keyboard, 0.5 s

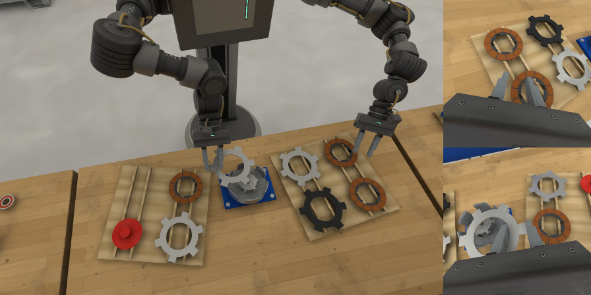R -42 711 328, 6 72 -69, -98 -8 -17, 34. L 465 755 399, -24 72 -65, -93 0 36, 36. Base. Camera 833, -2 87 49, 100 2 0

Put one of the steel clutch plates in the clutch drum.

R> d43 f21 s33 l1 x34 L> a3 f19 w7
